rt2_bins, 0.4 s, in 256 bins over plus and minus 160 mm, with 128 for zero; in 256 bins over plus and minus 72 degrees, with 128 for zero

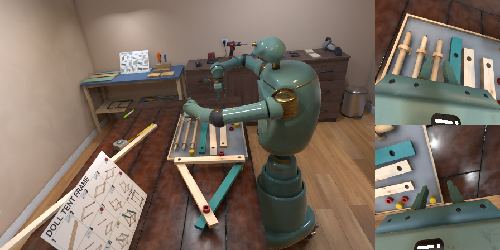R 379 -329 122, 0 0 -100, 0 -100 0, 48. L 538 -156 65, 0 -71 -70, -100 0 0, 27. Base. Camera 338 1314 825, 15 -87 -48, -99 -11 -12

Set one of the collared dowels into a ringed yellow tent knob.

0 128 128 128 128 128 128 145 127 130 121 128 128 128 193 128 128 128
